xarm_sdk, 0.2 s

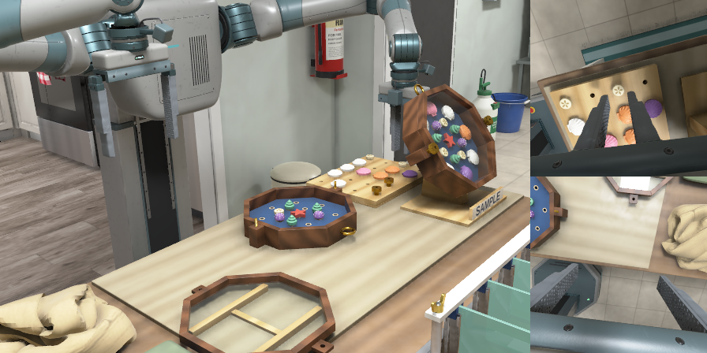R 463 -379 267, 0 0 -100, 0 -100 0, 128. L 556 353 82, 0 0 -100, 99 -11 0, 30. Base. Camera 1359 -962 566, -66 66 -34, 72 69 -5
right.set_servo_cartesian([463.1, -379.1, 266.8, 180.0, 0.1, 0.0])
right.set_gripper_position(850)
left.set_servo_cartesian([555.8, 352.9, 81.9, -179.9, 0.2, 83.9])
left.set_gripper_position(198)
base.move(0.0, 0.0, 0.0)

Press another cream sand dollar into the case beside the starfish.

right.set_servo_cartesian([463.1, -379.4, 266.3, 180.0, 0.2, 0.0])
left.set_servo_cartesian([556.9, 360.0, 71.9, -179.8, 0.2, 85.9])
base.move(0.0, -0.2, 0.0)
